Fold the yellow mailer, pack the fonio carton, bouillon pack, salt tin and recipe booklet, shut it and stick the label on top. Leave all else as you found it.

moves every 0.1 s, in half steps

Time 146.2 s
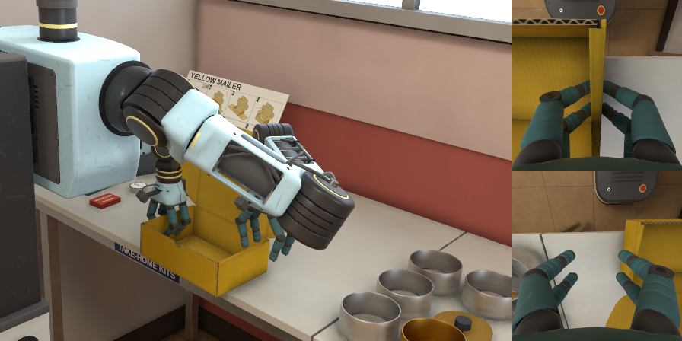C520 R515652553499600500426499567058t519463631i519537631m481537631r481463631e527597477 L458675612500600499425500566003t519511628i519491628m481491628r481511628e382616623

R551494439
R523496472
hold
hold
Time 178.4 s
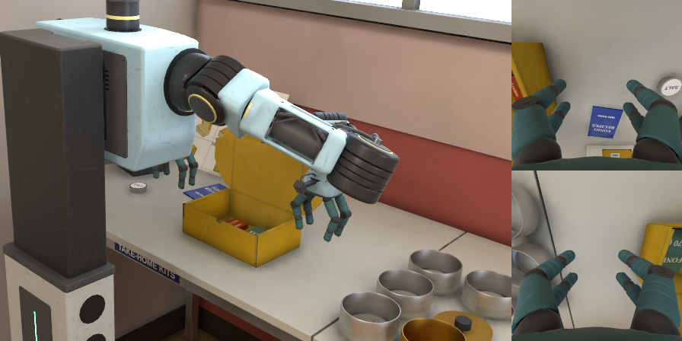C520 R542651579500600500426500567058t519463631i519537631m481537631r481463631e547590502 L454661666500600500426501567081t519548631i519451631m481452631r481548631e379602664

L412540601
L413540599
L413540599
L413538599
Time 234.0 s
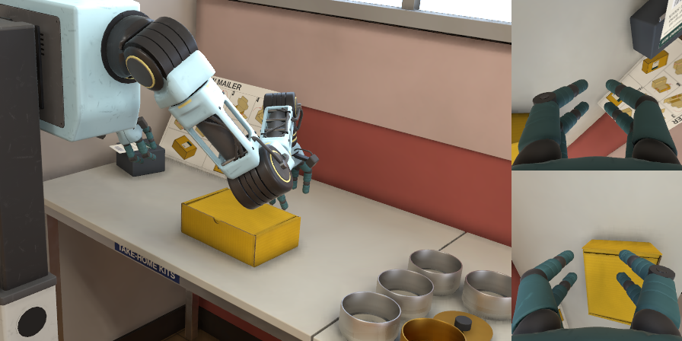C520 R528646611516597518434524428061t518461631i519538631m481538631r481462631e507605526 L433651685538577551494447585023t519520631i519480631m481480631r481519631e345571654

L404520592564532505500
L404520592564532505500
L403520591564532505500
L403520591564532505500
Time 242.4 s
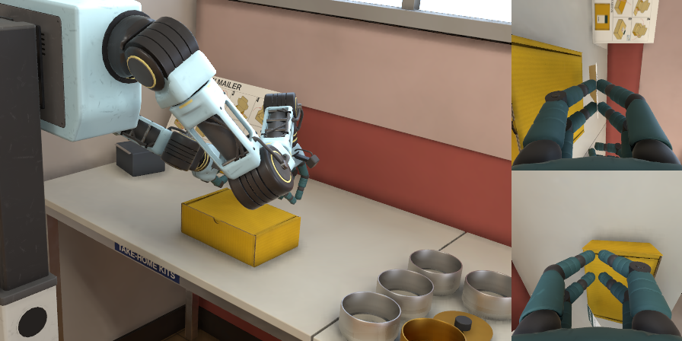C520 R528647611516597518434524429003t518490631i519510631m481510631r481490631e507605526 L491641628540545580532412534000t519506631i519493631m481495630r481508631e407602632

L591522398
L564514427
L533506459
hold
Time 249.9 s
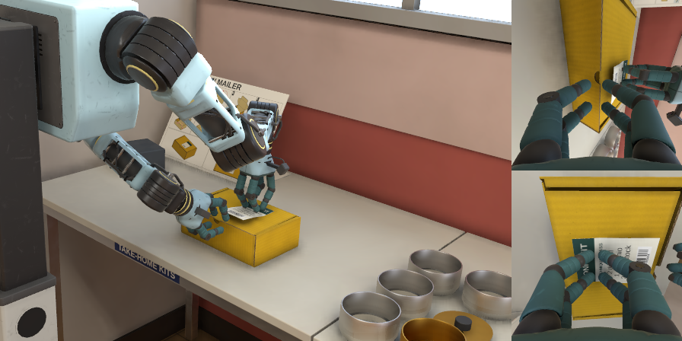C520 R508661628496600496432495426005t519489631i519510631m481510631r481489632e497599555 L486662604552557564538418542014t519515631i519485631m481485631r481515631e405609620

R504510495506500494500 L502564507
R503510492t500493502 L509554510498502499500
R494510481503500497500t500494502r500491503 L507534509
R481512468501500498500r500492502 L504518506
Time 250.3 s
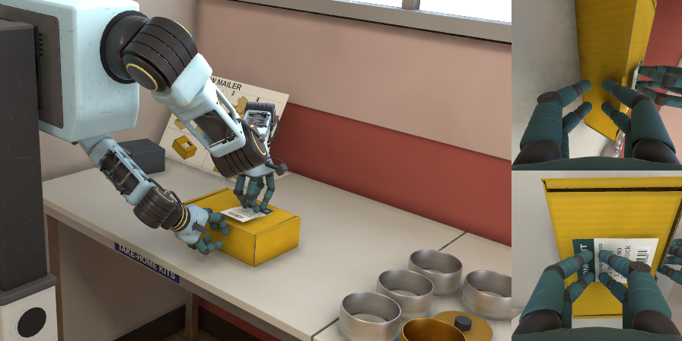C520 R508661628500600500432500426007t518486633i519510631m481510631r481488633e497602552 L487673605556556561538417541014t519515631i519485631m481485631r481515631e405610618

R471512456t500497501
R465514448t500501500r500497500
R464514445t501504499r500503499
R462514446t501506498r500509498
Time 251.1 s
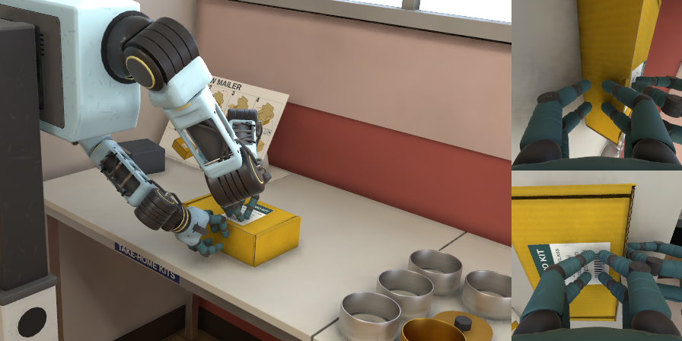C520 R498662615501600502432502426002t519491631i519509631m481510631r481486632e496610537 L487673605556556561538417541013t518514630i519485631m481485631r481514631e405610618

R493500491t500499500r500510498 Lt500502501
R501488504
R520480534r500499500
R540476567r500496501
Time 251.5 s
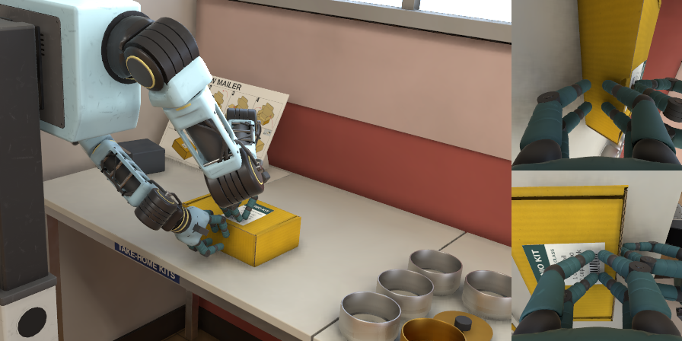C520 R498661615500600500432500426003t519490631i519509631m481510631r481494630e496609538 L487674605556556561538417541014t518515631i519485631m481485631r481515631e405610618

R555484591 Lt501502501
R557494598
R545506577
R529514550
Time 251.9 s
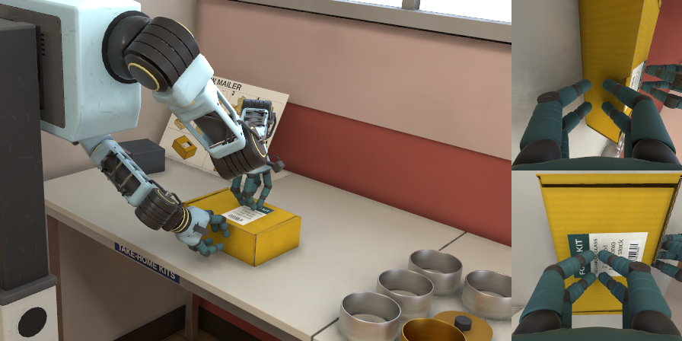C520 R507660629499600499432499426003t519490631i519509631m481510631r481491631e496601554 L487674605556556561538417541015t519516632i519485631m481485631r481515631e405610618

R514516522 Lt500501500
R502514505
R486510485
R471508469t500499501r500498501 Lt500499500
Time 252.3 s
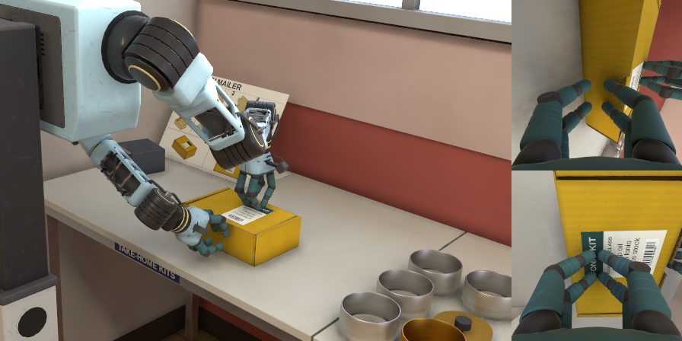C520 R509661632500600500432500426003t519490630i519509631m481510631r481491631e496599557 L487673605556556561538417541016t519517632i519485631m481485631r481515631e405610618

R459508454r500498501
R453508447
R450510444
R450510444
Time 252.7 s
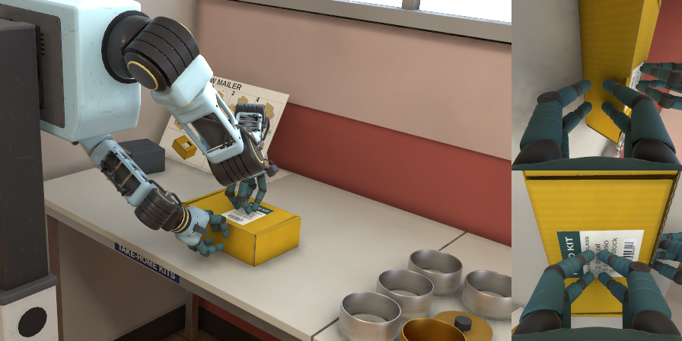C520 R503661626501600501432501426004t519490631i519509631m481510631r481488632e496605549 L487674605556556561538417541014t519515631i519485631m481485631r481515631e405610618

R448512442r500505499
R451512445r500508498
R464510458r500507499 Lt499500500
R480506474r500506499 L499500497
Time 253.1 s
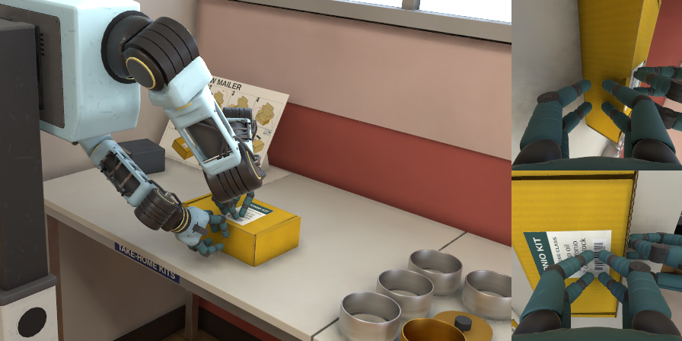C520 R495662618501600501432502426004t519490631i519509631m481510631r481489631e495609540 L487673605556556561538417541014t519515631i519485631m481485631r481515631e405610618

R489492488t500501500r500504499 L491496490
R496480494r500501500 L483494481
R497476497r500498500 L481494481
Lt501500500
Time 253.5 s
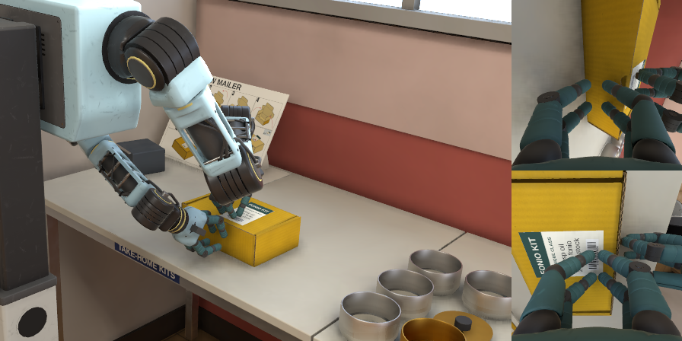C520 R494660616500600500432500426003t519490631i519509631m481510631r481492631e495609540 L485673603556556561538417541014t518515631i519485631m481485631r481515631e404611618

hold
hold
hold
hold
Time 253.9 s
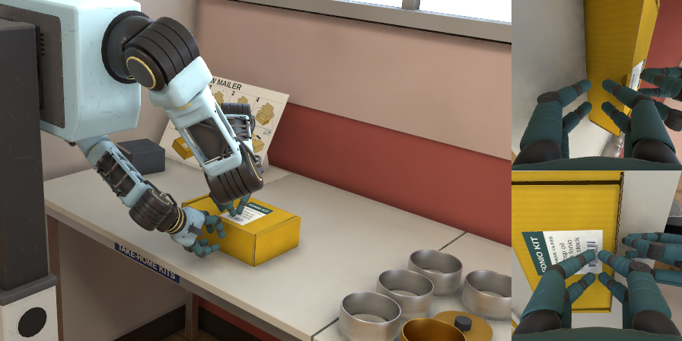C520 R494659616500600500432500426003t519491631i519509631m481510631r481490631e495609540 L484673602556556561538417541014t519515631i519485631m481485631r481515631e404611618

hold
R496498499
L497496497
hold
L497498497
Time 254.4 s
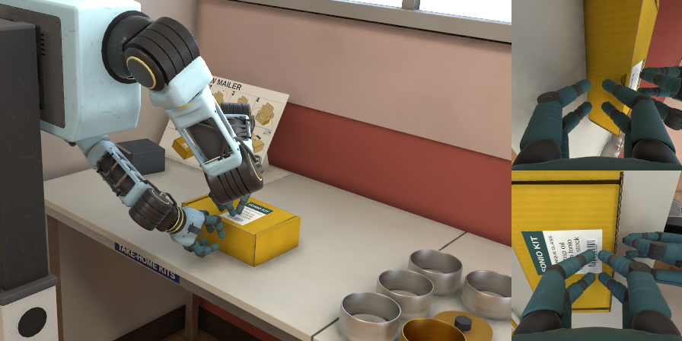C520 R494659616500600500432500426003t519491631i519509631m481510631r481490631e495609540 L484673602556556561538417541014t519515631i519485631m481485631r481515631e404611618

hold
hold
R518480498503500497500t500490500i500510500m500509500r500491500e504500495 L482474492t500509500i500491500m500491500r500509500
R541462493506500494500t500481500i500519500m500519500r500481500 L465448492497500501500t500514500i500487500m500486500r500513500
R563448484510500491500m500517500 L445436517494500504500
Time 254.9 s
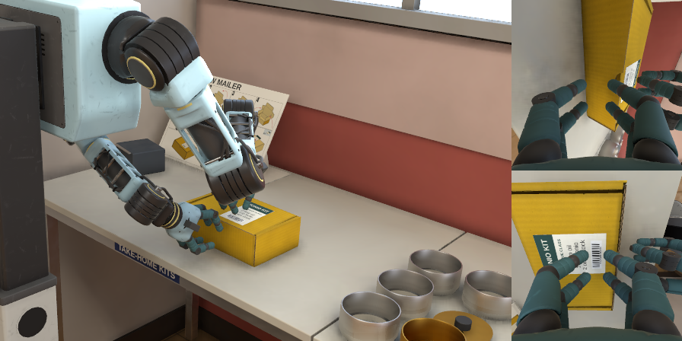C520 R498656616502600502432503426027t519478631i519521631m481521631r481479631e496609539 L481668601556557560538418542032t519525631i519476631m481476631r481524632e402611619

R573446473512500489500 L435440552491500507500
R581452456512500489500r500495500 L427446581490498509500m500497500
R587460444510500489500 L425450594490498509500e425456601
R591466432510500489500 L421450598490498511500
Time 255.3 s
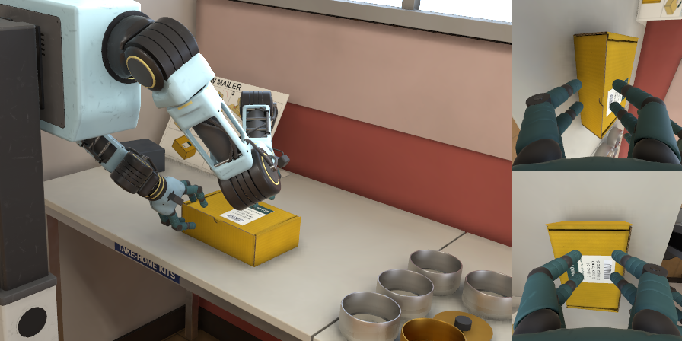C520 R511648609507599509433511427040t519472631i519528631m481528631r481472631e503608531 L470660613553563557542422547040t519529631i519472631m481472631r481528631e392607633

R593468429510500489500 L423452598490500511500
R593468427510500489500e533484418 L421452598490500511500
R588470431510500491500e526482424 L423452600490500511500
R564478450 L423450600488498511500
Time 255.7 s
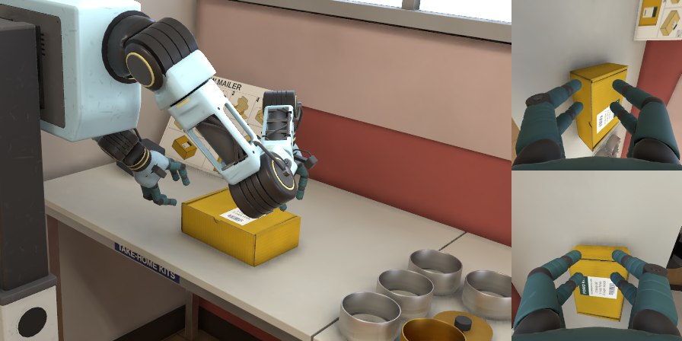C520 R526643598513598515434519428041t519472631i519528631m481528631r481472631e508605517 L458652629549570552547428551041t519529631i519472631m481472631r481528631e377597647

R535486472504500495500 L427454595488498511500
L445466568
hold
L487492512499500502500
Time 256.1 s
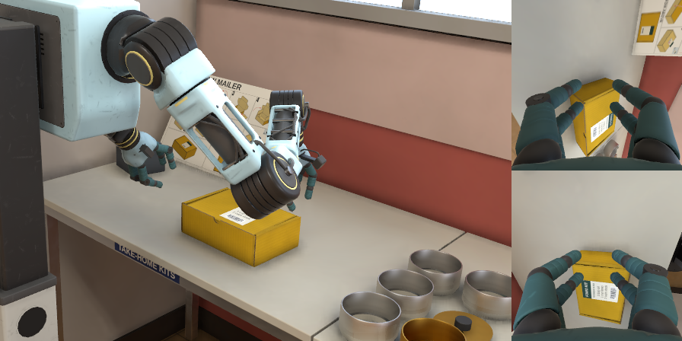C520 R529642596514598516434521428041t519472631i519528631m481528631r481472631e510604513 L449647639546574549550433555041t519529631i519472631m481472631r481528631e364586654

hold
hold
hold
hold
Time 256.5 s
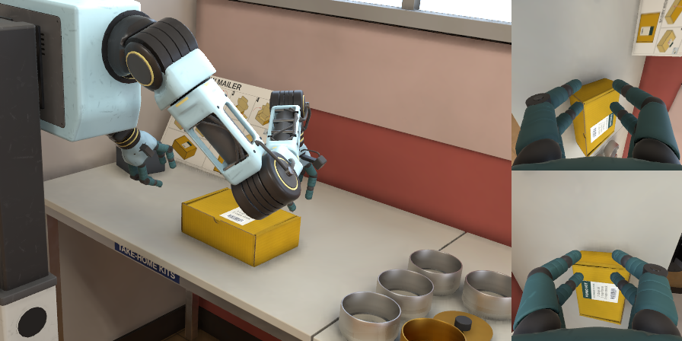C520 R529642596514598516434521428041t519472631i519528631m481528631r481472631e510604513 L449647639545574549550433555041t519529631i519472631m481472631r481528631e364586654

hold
hold
hold
hold
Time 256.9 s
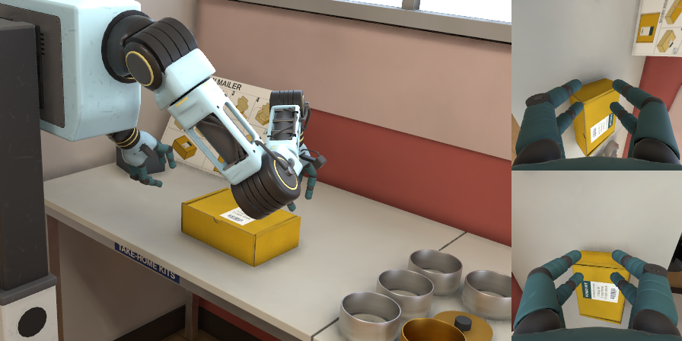C520 R529642596514598516434521428041t519472631i519528631m481528631r481472631e510604513 L449647639545574549550433555041t519529631i519472631m481472631r481528631e364586654

hold
hold
hold
hold
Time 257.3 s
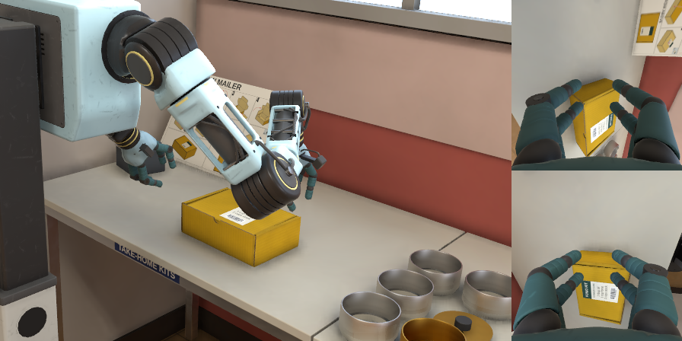C520 R529642596514598516434521428041t519472631i519528631m481528631r481472631e510604513 L449647639545574549550433555041t519529631i519472631m481472631r481528631e364586654

done
